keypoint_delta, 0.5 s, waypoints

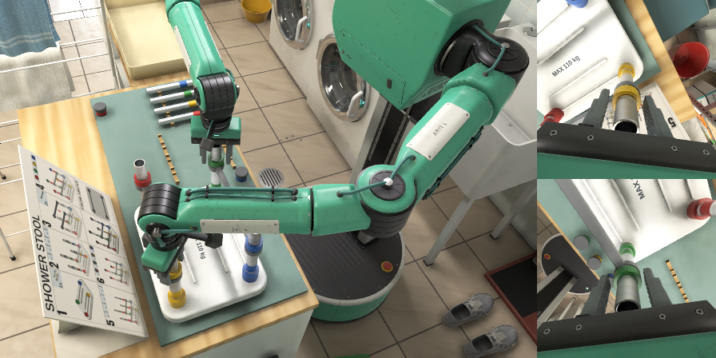R -54 866 745, 0 100 0, -100 0 -4, 48. L -123 868 447, 0 100 0, -34 0 -94, 48. Base. Camera 1906, 7 78 62, 100 -8 0

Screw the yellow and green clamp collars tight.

R500500500481501480521501521 L500500500489499525511499476 B500500500
